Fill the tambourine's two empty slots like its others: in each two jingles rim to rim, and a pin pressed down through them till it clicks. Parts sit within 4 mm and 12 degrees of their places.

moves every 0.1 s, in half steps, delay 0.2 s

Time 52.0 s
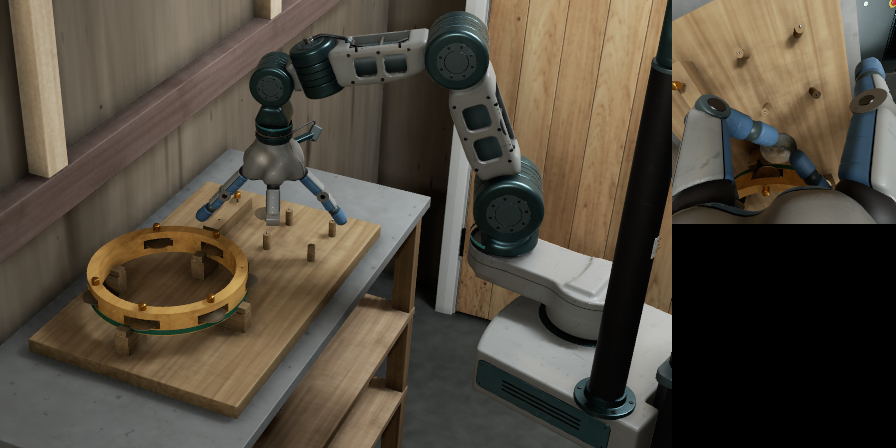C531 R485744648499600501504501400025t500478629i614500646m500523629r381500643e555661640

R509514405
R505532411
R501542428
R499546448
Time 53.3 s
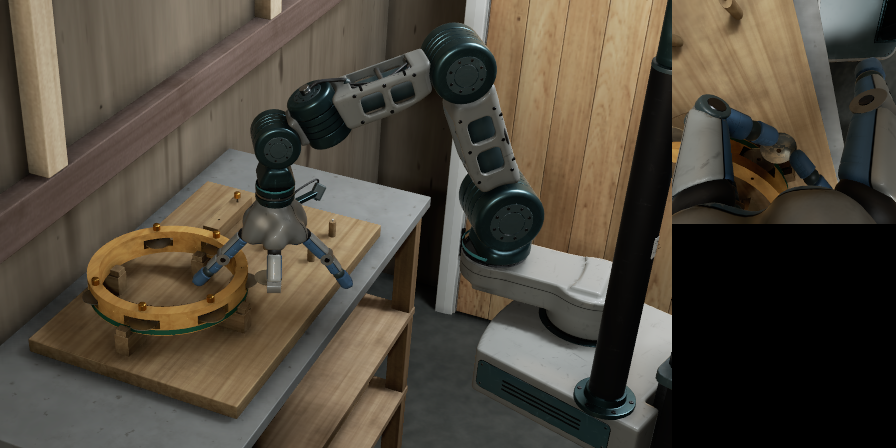C531 R487754617500600500504500400025t500478629i614500646m500523629r381500643e552661628

hold
R485500500
R472502501
R465502500
R467500499
R473500499
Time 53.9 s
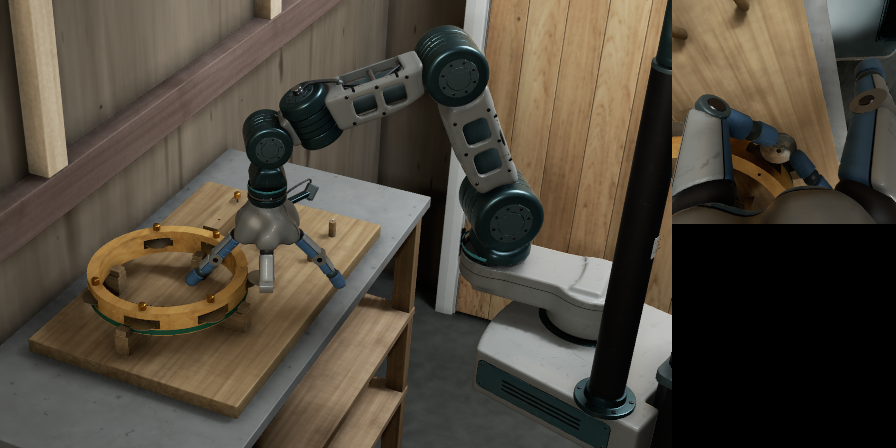C531 R482754617500600500504500400025t500478629i614500646m500523629r381500643e548663627

R482504499
hold
R498500501t500503498
Rt500501498i502500498m500498498r499500499
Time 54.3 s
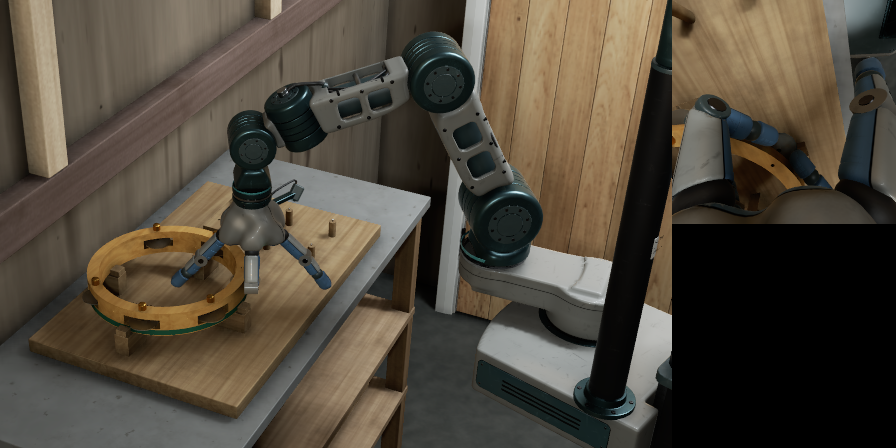C531 R478755617500600500504500400025t500478629i614500646m500523629r381500643e544665627

Rt500497499i507500495m500502499r496500497
Rt500494499i509500493m500505499r495500495
Rt500494500i508500494m500506500
Rt500496500m500505500
Rt500499500m500502500
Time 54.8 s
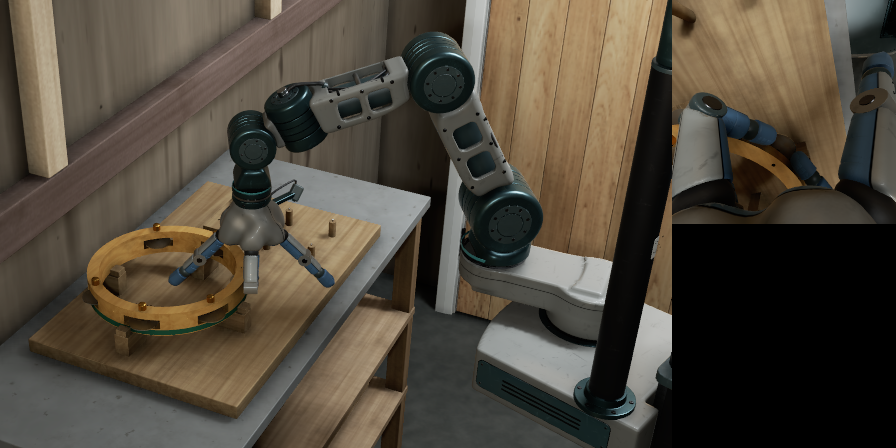C531 R478755617500600500504500400034t500473628i622500640m500526628r377500639e545664627

Rr499500499
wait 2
R511500500
R520500500t500505500m500495500
R520504500
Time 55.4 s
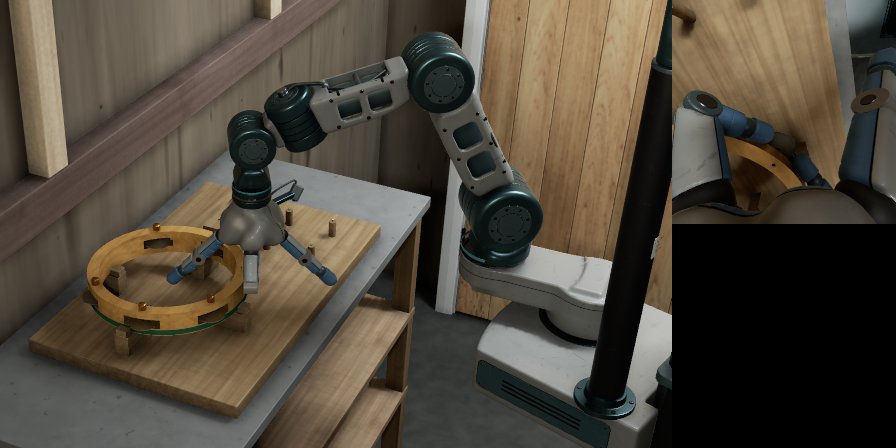C531 R478755617500600501504500400037t500472628i624500638m500528628r376500638e545664627

R513510501t500502500m500497500
R504512500t500502499i499500500m500497498r501500501
R500510500t500501500i500500499m500499500r500500499
R496506500t500502499i499500501m500497498r501500501
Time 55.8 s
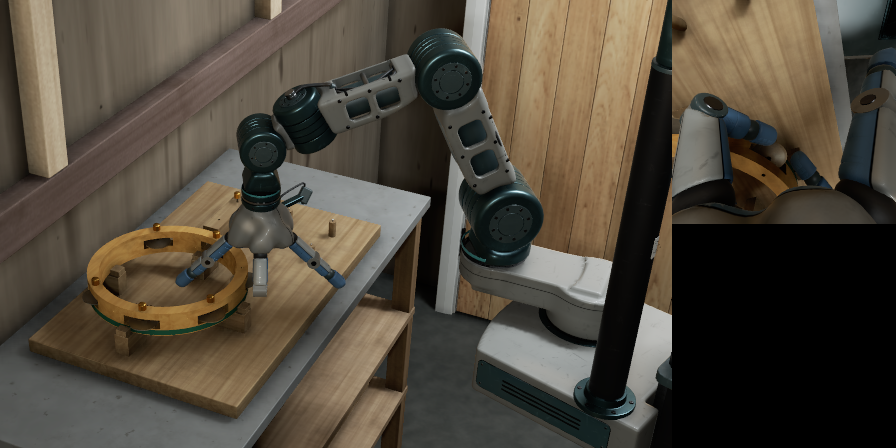C531 R481756617500600501504501400029t500476627i624500639m500524627r376500638e547663627

R491504500t500503498i497500503m500495497r505500504
R489502500t500500501i501500500m500500501r499500500
R491500500t500499501
Rm500502502
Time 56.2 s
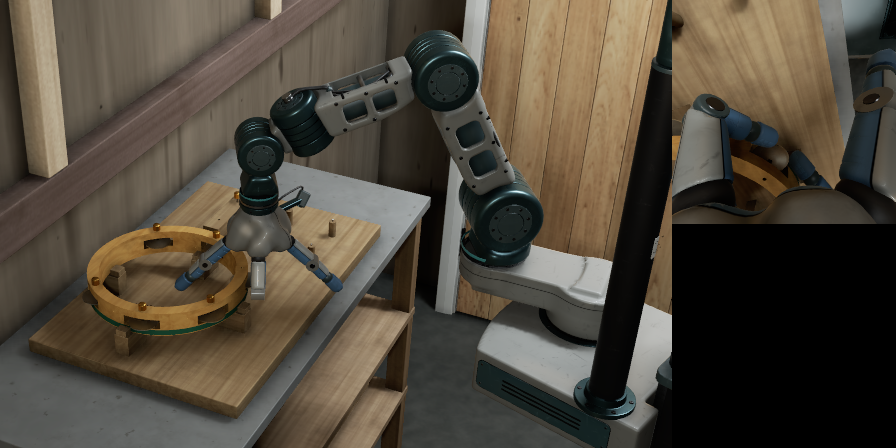C531 R480758617500600500504500400023t500479626i622500640m500520626r379500640e545664627

hold
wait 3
R509492500
R519480503
R517464510t500502499i499500501m500498499r501500501
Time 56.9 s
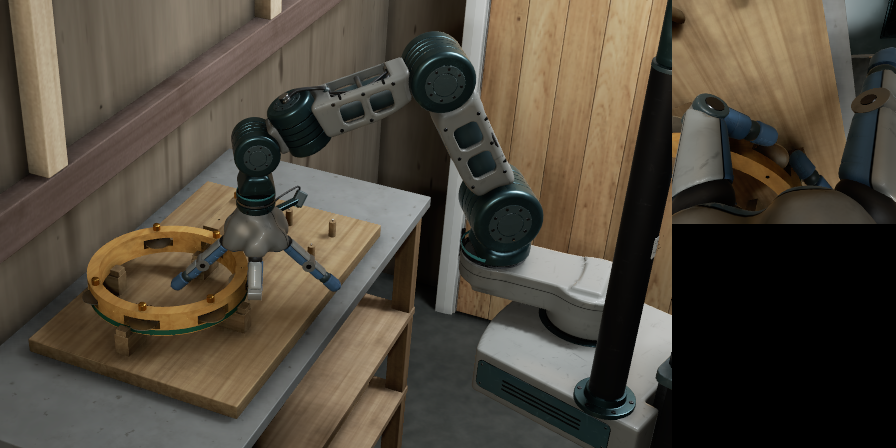C531 R479757616500600500504500400026t500477628i624500638m500522627r376500638e546664627

R510454522t500501500i500500499m500499500r501500500
R495454550t500501499i499500501m500498499r501500501
R486460578t500500501i501500499m500500501r499500499
R480470594t500501499i499500501m500498499r501500501
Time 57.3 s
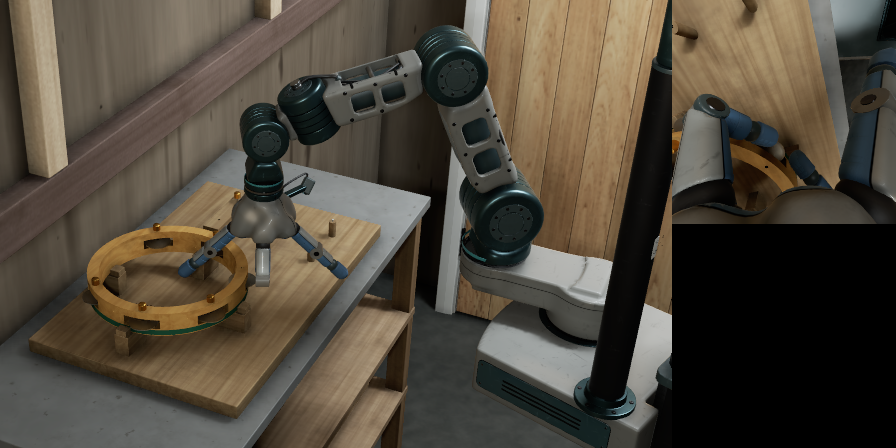C531 R482749620500600501504501400024t500478627i624500638m500521627r377500639e550662630

R478478599t500502499i494500505m500497498r506500505
R478486599t500501500i500500499m500500501r500500499
R476492600i502500498m500501501r498500498
R476496602500500500500
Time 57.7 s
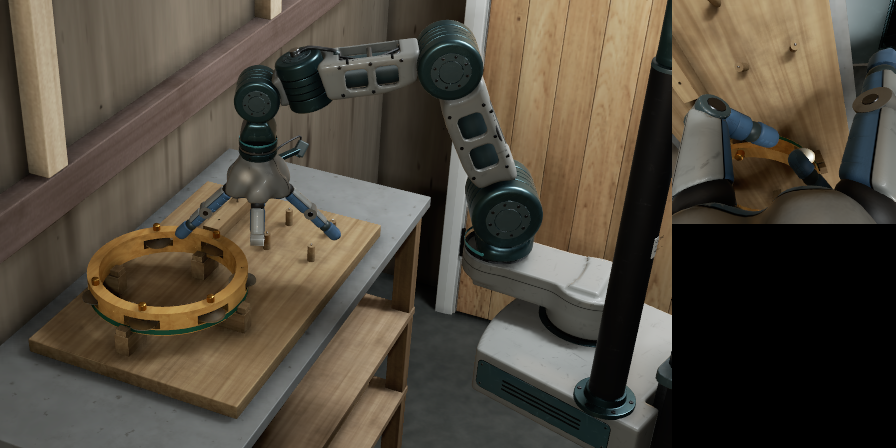C531 R478743639500600500505500400020t500480626i621500641m500519626r379500641e548664638

R476500602
R478506599
R478510599
R477516597
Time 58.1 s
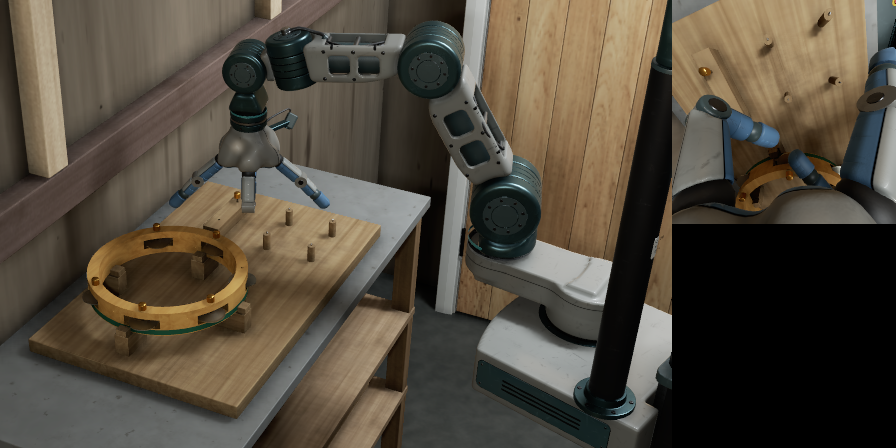C531 R473743661500600500505500400022t500480627i624500638m500520627r376500638e542669647

R478524595
R481530578
R485530561
R491526539
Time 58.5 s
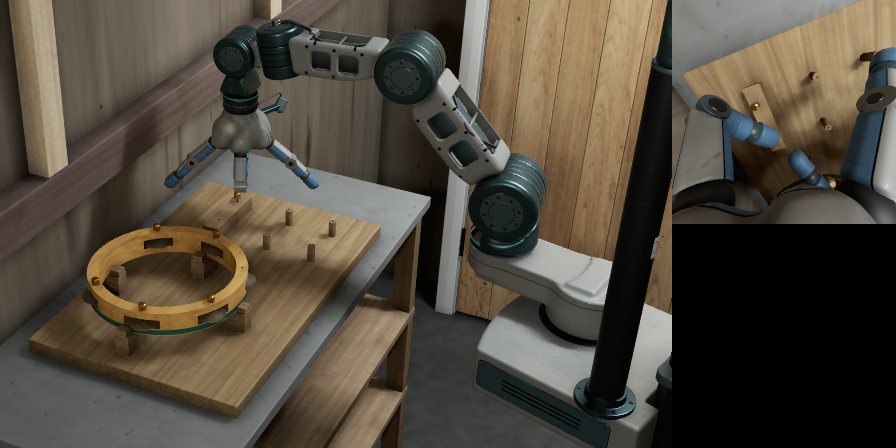C531 R468747681501600500504500400022t500480627i624500638m500520627r376500638e535678657

R494520522
R498510510
hold
hold
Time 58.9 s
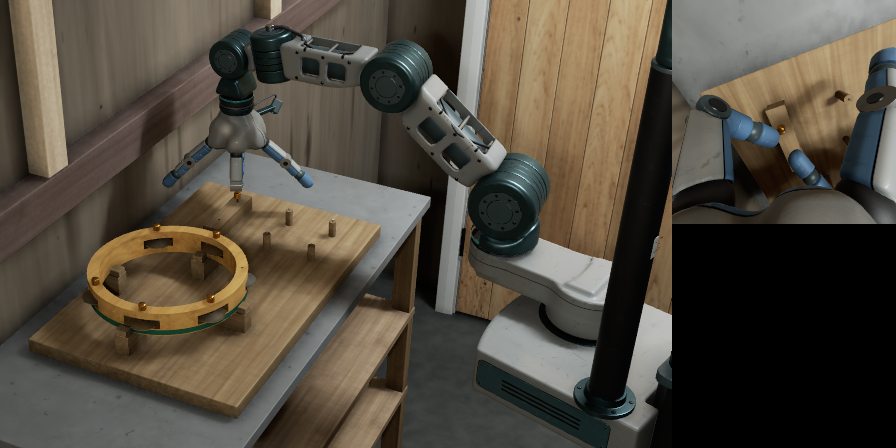C531 R467752689500600500505500400022t500480627i624500638m500520627r376500638e532682660

hold
hold
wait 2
R500512500i499500501m500499499
R498522501t500502499i496500504m500497498r504500504
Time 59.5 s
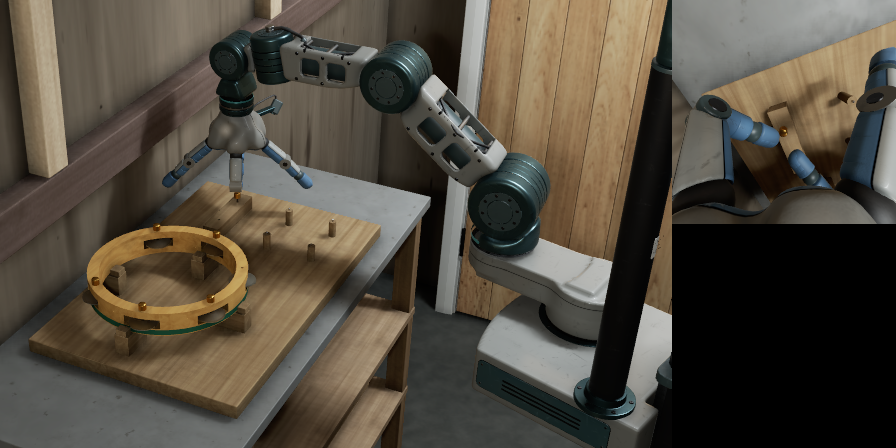C531 R466752689500600500505500400022t500480627i624500638m500520627r376500638e533682660

R498526501t500501500i500500501m500499500r500500501
R498522501t500502499i497500503m500498499r503500503
R500516500t500502501i502500498m500498501r498500498
R500512500t500501500i501500499m500499500r499500499
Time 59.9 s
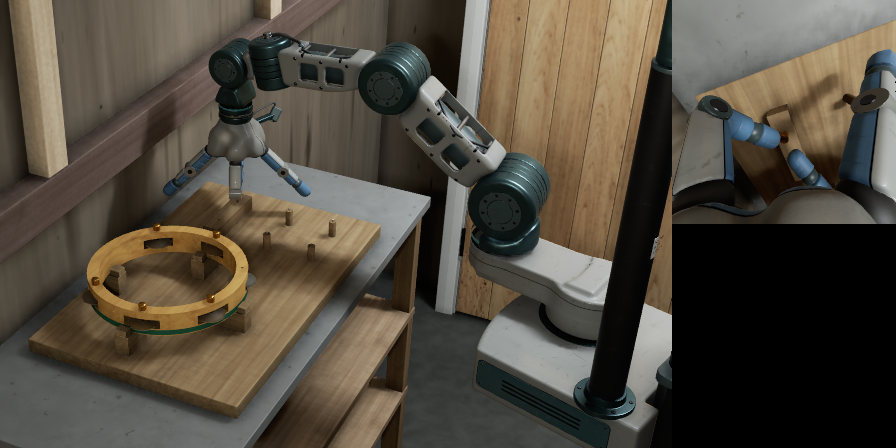C531 R466757689500600500504500400019t500481627i623500640m500519626r378500640e532683661

Rt500499501i502500498m500501501r498500498
R500502500t500501499i500500499m500498499r500500499
Rt500500501i501500499m500500501r499500499
Rt500501499i498500502m500498499r502500502
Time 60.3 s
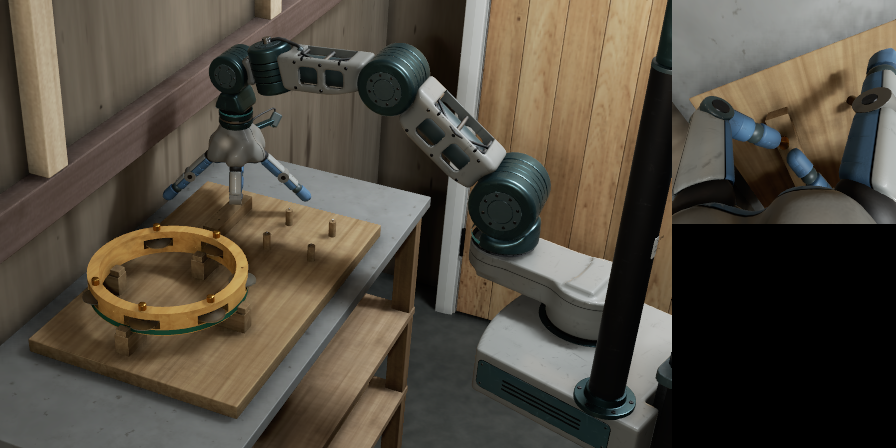C531 R466758689500600500504500400017t500482627i623500639m500518627r377500639e532683661

Rt500504501i501500500m500496501r499500500
Rt500505500
Rm500496501
Rt500505500m500495500
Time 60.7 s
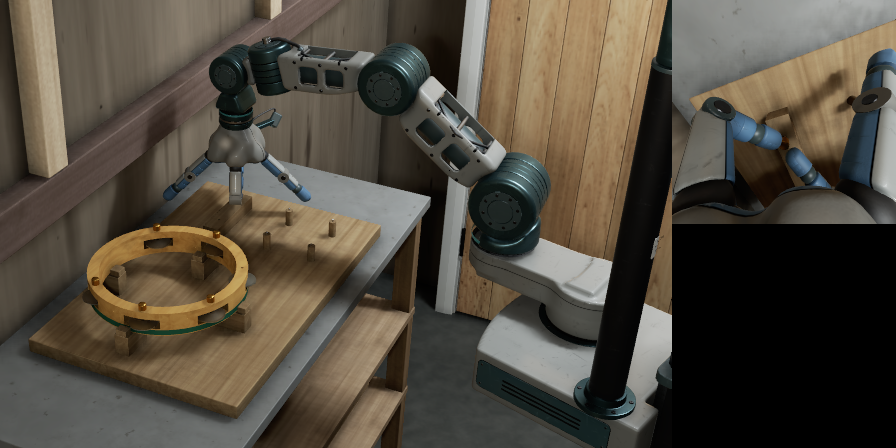C531 R466758689500600500504500400010t500485628i624500638m500514627r376500638e532683661

Rt500505500m500495500
Rt500500499m500499499
Rt500500497i497500502m500497496r503500502
Ri494500506r506500506
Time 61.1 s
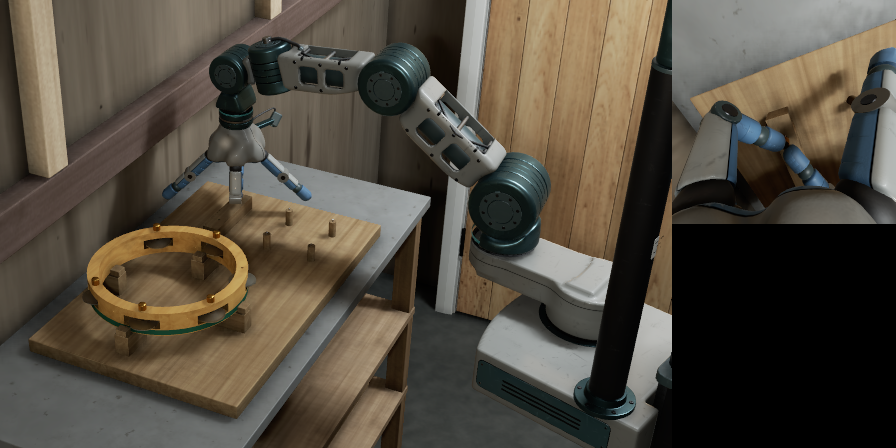C531 R466758689500600500504500400004t500489628i624500638m500512629r376500638e532683661

Rt500502499i493500506m500497497r507500506
Ri493500505m500498500r507500505
Ri493500505r507500505
Ri493500505m500498499r507500505
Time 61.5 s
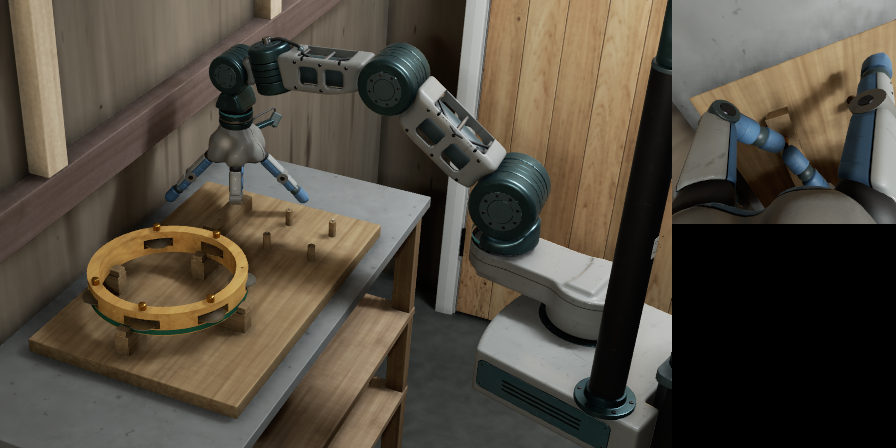C531 R466758689500600500504500400003t500488627i617500644m500511626r383500644e532683661

R500494500i493500505r507500505
R500480500i493500505r507500505
R500466500i493500504r507500504
R502458499
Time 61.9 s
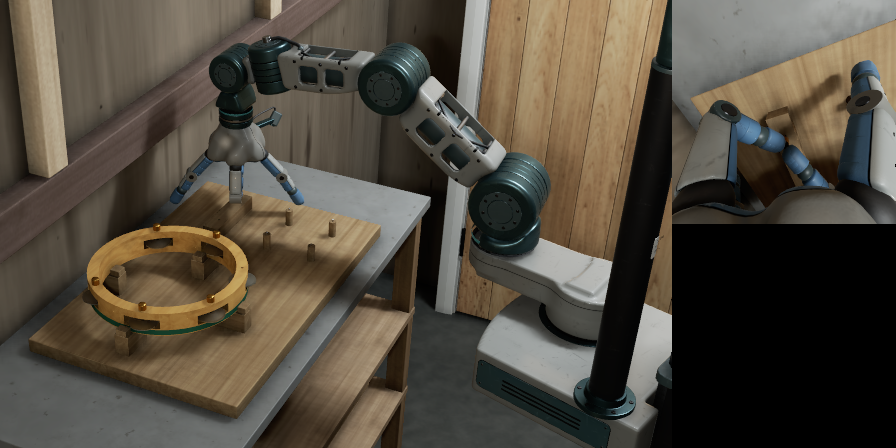C531 R466756689500600500504500400003t500488627i609500650m500511627r391500650e532682661

R504456483
R506458454i497500501r503500501
R509460424
R511464406
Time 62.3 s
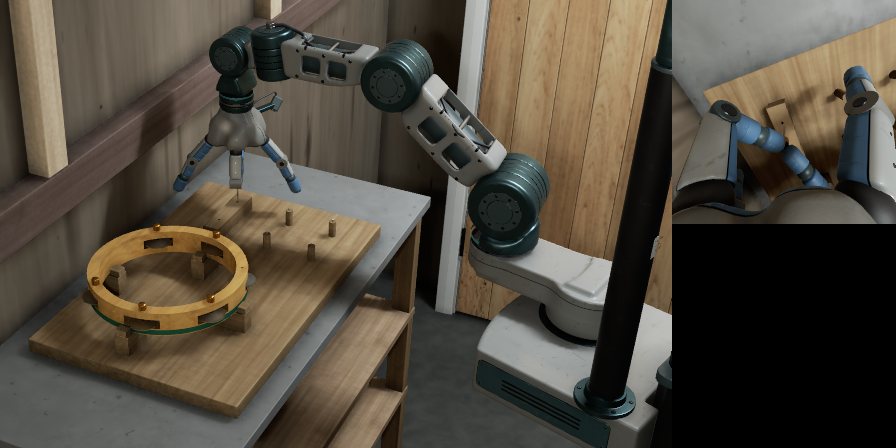C531 R467748685500600500504500400003t500488627i603500653m500511627r397500653e534679658

R513470399
R514476396
R514480396
R513482394
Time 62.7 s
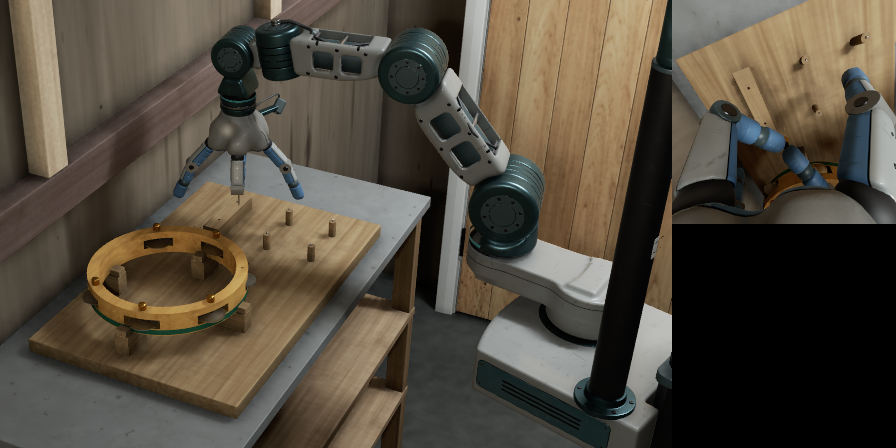C531 R469741664500600501504501400003t500488627i602500653m500511627r398500653e540670647

R513482394
R513484394
R513488394
R513490394
